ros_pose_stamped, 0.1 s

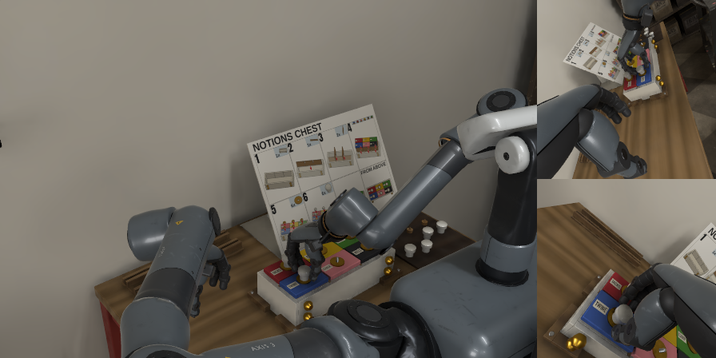R 495 -1 117, 0 -1 -100, 99 12 0, 31, tips 17 22 124, 25 69 125, 6 70 125, -13 42 57. L 438 260 209, 1 0 -100, -52 85 0, 66, tips 17 -6 124, 27 -88 125, 6 -88 125, -13 -40 67. Base. Camera -333 623 936, 73 -47 -50, -54 -84 0
right_pose: {position: {x: 0.4954, y: -0.0005, z: 0.1170}, orientation: {x: 0.662, y: 0.750, z: -0.004, w: 0.003}}
right_gripper: {position: 0.0307}
right_thumb: {thumb_x: 0.0169, thumb_y: 0.0221, thumb_z: 0.1237}
right_index: {index_x: 0.0255, index_y: 0.0688, index_z: 0.1254}
right_middle: {middle_x: 0.0056, middle_y: 0.0697, middle_z: 0.1252}
right_ring: {ring_x: -0.0135, ring_y: 0.0421, ring_z: 0.0574}
left_pose: {position: {x: 0.4381, y: 0.2598, z: 0.2095}, orientation: {x: -0.271, y: 0.963, z: -0.001, w: 0.003}}
left_gripper: {position: 0.0655}
left_thumb: {thumb_x: 0.0166, thumb_y: -0.0057, thumb_z: 0.1238}
left_index: {index_x: 0.0273, index_y: -0.0878, index_z: 0.1250}
left_middle: {middle_x: 0.0056, middle_y: -0.0876, middle_z: 0.1245}
left_ring: {ring_x: -0.0131, ring_y: -0.0403, ring_z: 0.0665}
base: {forward: 0.0000, left: 0.0000, turn_left: 0.000}

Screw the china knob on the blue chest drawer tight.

right_pose: {position: {x: 0.4955, y: -0.0010, z: 0.1175}, orientation: {x: 0.484, y: 0.875, z: -0.003, w: 0.002}}
right_gripper: {position: 0.0299}
right_thumb: {thumb_x: 0.0169, thumb_y: 0.0230, thumb_z: 0.1237}
right_index: {index_x: 0.0253, index_y: 0.0698, index_z: 0.1254}
right_middle: {middle_x: 0.0056, middle_y: 0.0700, middle_z: 0.1252}
right_ring: {ring_x: -0.0135, ring_y: 0.0399, ring_z: 0.0637}
left_pose: {position: {x: 0.4384, y: 0.2601, z: 0.2094}, orientation: {x: -0.271, y: 0.963, z: -0.001, w: 0.003}}
left_gripper: {position: 0.0658}
left_thumb: {thumb_x: 0.0168, thumb_y: -0.0057, thumb_z: 0.1238}
left_index: {index_x: 0.0278, index_y: -0.0884, index_z: 0.1250}
left_ring: {ring_x: -0.0132, ring_y: -0.0403, ring_z: 0.0666}
